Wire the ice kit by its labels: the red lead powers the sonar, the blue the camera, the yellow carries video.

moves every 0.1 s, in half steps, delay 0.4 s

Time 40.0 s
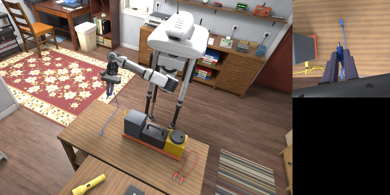C543 R460678441487590459405500531011e548649442

R611542476502502499500e624544512
R612538469e619556517
R609538463502500499500e619552530
R607538463e619548542
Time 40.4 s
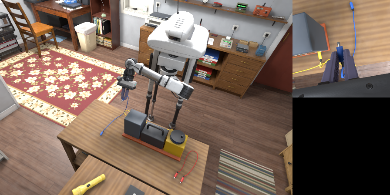C543 R482687442482590461409500541011e572657438

R607538463
R605540464
R601548465
R598554467500500500500
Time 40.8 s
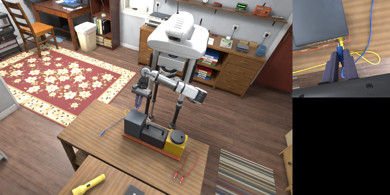C543 R505696435482590461409500542011e598668442

R590558469
R580560472
R559550479
R540534486
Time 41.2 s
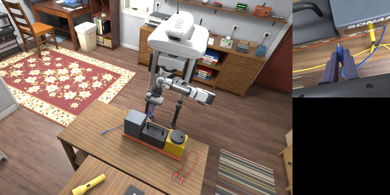C543 R527705428482591461409500542011e620681453

R521516493
hold
hold
hold
